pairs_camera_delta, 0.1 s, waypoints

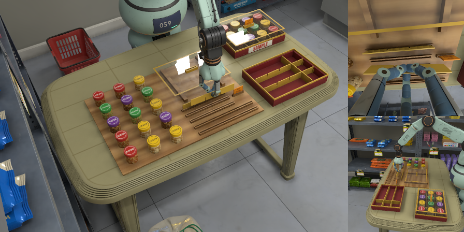R 146 -93 1397, 7 68 73, 99 4 -13, 0, tips 0 -5 146, 5 3 145, -8 6 146. Base. Camera 1048, -6 -68 -73

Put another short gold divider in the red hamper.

position x=+79 y=-35 z=+14 rotation rx=+1.3 ry=+13.9 rz=+15.1 grip=+45 thumb thumb_x=+0 thumb_y=+30 thumb_z=-23 index index_x=-35 index_y=-20 index_z=-36 middle middle_x=+36 middle_y=-23 middle_z=-37 | base forward=+0 left=+0 turn_left=+0.0
